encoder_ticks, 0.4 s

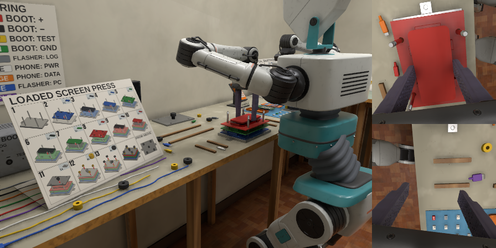R joints 106 43 -78 129 114 -100 -1, 303 -145 129, 0 0 -100, 100 -1 0, 91. L joints 112 33 -94 126 -71 85 12, 312 94 79, 0 0 -100, -99 -17 0, 68. Torso joints 282. Base. Camera -495 961 390, 79 -54 -28, -57 -82 -1
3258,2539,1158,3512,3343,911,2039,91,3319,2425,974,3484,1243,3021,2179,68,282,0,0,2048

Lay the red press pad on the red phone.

3258,2540,1158,3512,3343,911,2039,91,3317,2429,973,3487,1241,3020,2178,62,282,0,0,2048
